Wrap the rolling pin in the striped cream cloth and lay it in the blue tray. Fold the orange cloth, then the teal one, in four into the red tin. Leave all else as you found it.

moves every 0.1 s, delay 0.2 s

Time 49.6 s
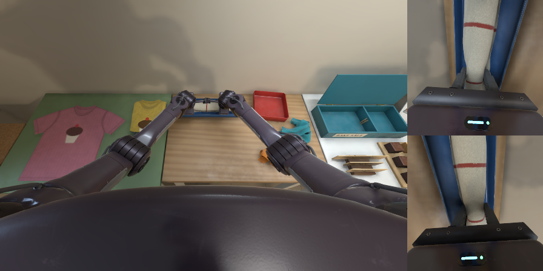C561 R523682398500586551500449586040e556602291 L479682398500586551500551414039e446602291 E500562

hold
hold
L500500498500500499500
hold
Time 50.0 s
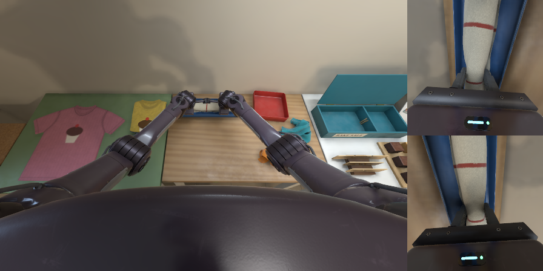C561 R524682398500586550500450586040e556602292 L479682397500586550500550414039e446602291 E500562

L500500498500500500500
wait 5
R499499498500500500510 L500500498500500500510
R499499498500500500509
hold
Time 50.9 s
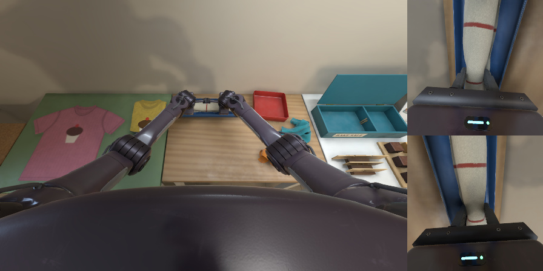C561 R523682398500586550500450586040e556602292 L479682398500587550499550413039e447602291 E500562

hold
R501499499
hold
R501500498
